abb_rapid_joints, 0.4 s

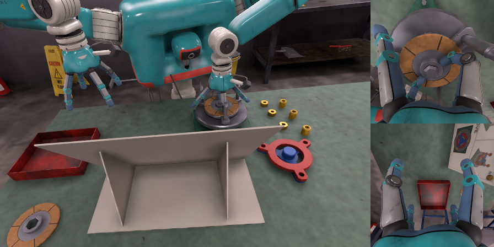R joints 106 97 -85 130 115 -89 115, 326 -339 224, -1 0 -100, 47 -88 -1, 126, tips 0 -73 123, 72 0 123, 0 72 123, -72 0 123. L joints 108 31 -98 112 -79 64 79, 344 31 80, 0 0 -100, 95 -30 0, 40, tips 0 27 111, 93 0 112, 0 -26 111, -95 0 110. Torso joints 401. Base. Camera 854 -246 490, -74 21 -64, 34 94 -9
T_ROB_R: MoveAbsJ [106.1,96.6,-85.4,129.5,114.9,-89.0,115.5], vmax, fine, tool0;
T_ROB_R: g_MoveTo 126.1;
T_ROB_R: Set_thumb [0.0,-72.6,123.2];
T_ROB_R: Set_index [72.4,0.0,123.3];
T_ROB_R: Set_middle [0.0,72.4,123.3];
T_ROB_R: Set_ring [-72.4,0.0,123.3];
T_ROB_L: MoveAbsJ [108.4,31.3,-97.6,112.0,-78.7,64.1,79.4], vmax, fine, tool0;
T_ROB_L: g_MoveTo 39.7;
T_ROB_L: Set_thumb [0.0,26.8,111.1];
T_ROB_L: Set_index [92.7,0.0,111.6];
T_ROB_L: Set_middle [0.0,-26.4,111.0];
T_ROB_L: Set_ring [-95.2,0.0,109.5];
Set_torso [401.4];
Set_base [0.0,0.0,0.0];

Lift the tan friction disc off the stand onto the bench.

T_ROB_L: MoveAbsJ [108.2,31.3,-97.7,111.9,-78.7,64.1,79.3], vmax, fine, tool0;
T_ROB_L: g_MoveTo 22.1;
T_ROB_L: Set_thumb [0.0,19.3,107.7];
T_ROB_L: Set_index [91.3,0.0,112.0];
T_ROB_L: Set_middle [0.0,-15.6,105.6];
T_ROB_L: Set_ring [-91.5,0.0,112.7];
